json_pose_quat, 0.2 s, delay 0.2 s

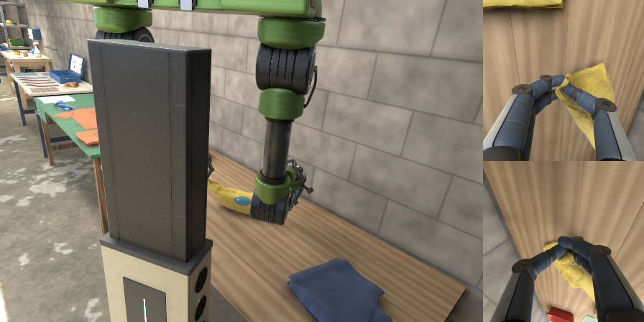R 578 -219 168, 30 0 -96, -89 37 -28, 0, tips 0 -4 141, 12 0 143, -12 8 145. L 576 221 167, 29 0 -96, 83 -50 25, 0, tips 0 5 142, 12 -5 144, -12 -5 144. Base. Camera -633 -384 850, 87 31 -39, 36 -93 7
{"right": {"position": [0.578, -0.219, 0.168], "rotation": [0.124, -0.554, 0.819, -0.084], "gripper": 0.000, "thumb": [0.000, -0.004, 0.141], "index": [0.012, 0.000, 0.143], "middle": [-0.012, 0.008, 0.145]}, "left": {"position": [0.576, 0.221, 0.167], "rotation": [0.074, 0.856, 0.495, 0.129], "gripper": 0.000, "thumb": [0.000, 0.005, 0.142], "index": [0.012, -0.005, 0.144], "middle": [-0.012, -0.005, 0.144]}, "base": [0.000, 0.000, 0.000]}

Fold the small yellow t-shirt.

{"right": {"position": [0.524, -0.218, 0.126], "rotation": [0.111, -0.555, 0.821, -0.071], "thumb": [0.000, 0.015, 0.130], "index": [0.012, -0.012, 0.136], "middle": [-0.012, -0.012, 0.135]}, "left": {"position": [0.522, 0.221, 0.126], "rotation": [0.063, 0.858, 0.496, 0.115], "thumb": [0.000, -0.014, 0.130], "index": [0.012, 0.011, 0.136], "middle": [-0.012, 0.009, 0.136]}}
